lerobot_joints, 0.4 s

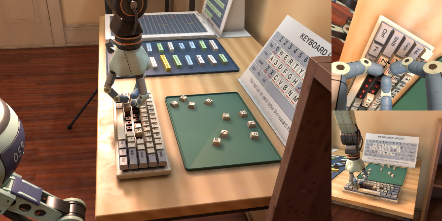R joints -13 15 133 -7 21 16, 312 76 38, 1 0 -100, 100 4 1, 15, tips 0 -15 131, 15 6 132, -14 7 133. Torso joints 211. Base. Camera 325 -637 480, 8 83 -55, 100 -9 1
{"j1.pos": -12.7, "j2.pos": 15.2, "j3.pos": 133.4, "j4.pos": -6.6, "j5.pos": 21.2, "j6.pos": 16.3, "grip.pos": 11, "thumb_x.pos": 0.0, "thumb_y.pos": -15.1, "thumb_z.pos": 131.2, "index_x.pos": 14.6, "index_y.pos": 6.3, "index_z.pos": 132.4, "middle_x.pos": -14.0, "middle_y.pos": 6.7, "middle_z.pos": 132.6, "t1.pos": 210.8, "forward.pos": 0.0, "left.pos": 0.0, "turn_left.pos": 0.0}

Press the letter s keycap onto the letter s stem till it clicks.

{"j1.pos": -12.4, "j2.pos": 15.9, "j3.pos": 133.2, "j4.pos": -5.4, "j5.pos": 20.9, "j6.pos": 14.9, "grip.pos": 0, "thumb_x.pos": 0.0, "thumb_y.pos": -15.0, "thumb_z.pos": 131.2, "index_x.pos": 10.3, "index_y.pos": 5.8, "index_z.pos": 129.9, "middle_x.pos": -9.4, "middle_y.pos": 5.8, "middle_z.pos": 130.1, "t1.pos": 210.8, "forward.pos": 0.0, "left.pos": -0.1, "turn_left.pos": 0.0}
